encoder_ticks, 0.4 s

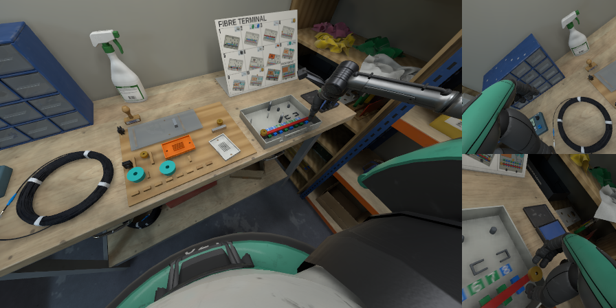R joints 51 85 -61 106 46 -70 81, 463 -494 955, 0 1 -100, 64 -77 -1, 34, tips 15 22 125, 24 71 125, 6 71 125, -10 40 65, -21 39 59. L joints 94 86 -41 117 89 -105 37, 361 378 1301, 0 -1 -100, -99 -16 0, 96, tips 15 12 123, 21 -106 124, 4 -106 125, -13 -107 122, -28 -104 102. Torso joints 319. Base. Head -18 52. Camera 95 -23 1364, 54 -19 -82, -30 -95 2
2630,3014,1359,3252,2574,1254,2975,34,15,22,125,24,71,125,6,71,125,-10,40,65,-21,39,59,3113,3028,1583,3376,3060,851,2465,96,15,12,123,21,-106,124,4,-106,125,-13,-107,122,-28,-104,102,319,0,0,2048,1848,2639

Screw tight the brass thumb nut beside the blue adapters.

2595,3106,1352,3221,2803,1574,2476,34,15,22,125,23,71,125,6,71,125,-10,40,65,-21,39,59,3112,3026,1582,3375,3059,851,2464,96,15,12,123,21,-106,124,4,-106,125,-13,-107,122,-28,-104,102,319,0,0,2048,1848,2639
